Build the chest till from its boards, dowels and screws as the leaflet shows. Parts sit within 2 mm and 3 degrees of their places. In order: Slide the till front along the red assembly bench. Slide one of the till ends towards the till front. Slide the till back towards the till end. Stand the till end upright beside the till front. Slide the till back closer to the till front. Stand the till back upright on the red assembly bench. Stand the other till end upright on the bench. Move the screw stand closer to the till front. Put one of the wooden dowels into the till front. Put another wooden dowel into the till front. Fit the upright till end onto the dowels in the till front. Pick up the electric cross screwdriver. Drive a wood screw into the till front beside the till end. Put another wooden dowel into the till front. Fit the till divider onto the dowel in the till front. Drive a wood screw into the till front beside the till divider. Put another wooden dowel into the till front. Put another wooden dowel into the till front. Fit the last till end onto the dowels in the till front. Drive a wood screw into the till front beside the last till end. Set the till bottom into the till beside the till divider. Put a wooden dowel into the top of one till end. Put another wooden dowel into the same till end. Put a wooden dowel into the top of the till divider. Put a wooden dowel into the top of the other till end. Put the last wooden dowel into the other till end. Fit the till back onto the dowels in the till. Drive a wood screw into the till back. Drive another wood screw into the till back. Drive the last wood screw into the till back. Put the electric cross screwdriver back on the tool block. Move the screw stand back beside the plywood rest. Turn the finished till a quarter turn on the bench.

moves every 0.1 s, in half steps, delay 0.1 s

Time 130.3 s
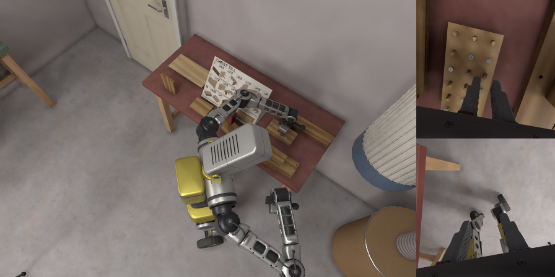C565 R574844323500600500484500401045e577795251 L609878440500600500438500422018e542807457

L498530500
L500524498
L500514498
L500506500
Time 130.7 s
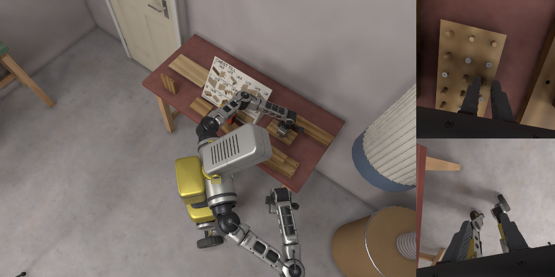C565 R574844323500600500484500401045e577795251 L609884440500600500437500422018e542810456

hold
hold
L500500500500500500482
hold
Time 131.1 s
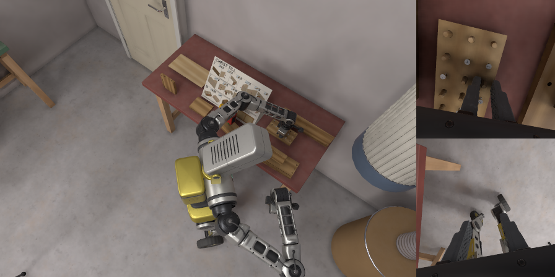C565 R574844323500600500484500401045e577795251 L609885440500600500438500422018e542810456

hold
hold
hold
hold
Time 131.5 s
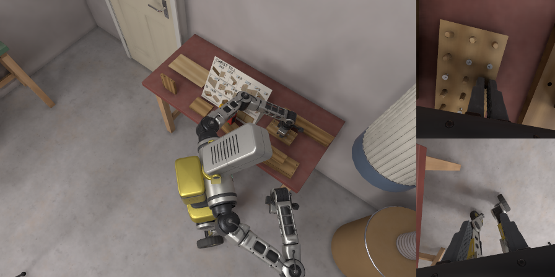C565 R574844323500600500484500401045e577795251 L609884440500600500438500422006e542810456

hold
hold
hold
hold
